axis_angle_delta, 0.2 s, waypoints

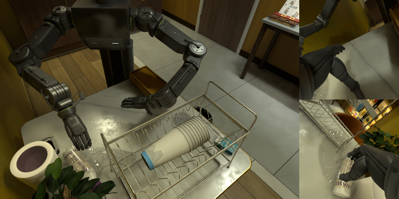R 639 -2 873, 8 2 -100, 75 65 7, 56, tips 13 5 105, 18 74 106, 3 74 105, -11 74 102, -23 76 92. L 431 185 822, -12 -25 -96, 25 93 -27, 81, tips 13 31 89, 18 -110 90, 3 -111 91, -11 -111 88, -26 -105 70. Base. Camera 1036 268 1509, -70 -3 -71, -3 100 0

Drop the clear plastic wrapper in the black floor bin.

right position: 0.4 4.4 -4.7; rotation: -0.16 0.48 0.86 7.8; gripper: 5.6; thumb: 0.0 0.0 0.0; index: 0.0 0.0 0.0; middle: 0.0 0.0 0.0; ring: 0.0 0.0 0.0; little: 0.0 0.0 0.0
left position: 0.0 0.0 0.0; thumb: 0.0 0.0 0.0; index: 0.0 0.0 0.0; middle: 0.0 0.0 0.0; ring: 0.0 0.0 0.0; little: 0.0 0.0 0.0
base: 0.0 0.0 0.0
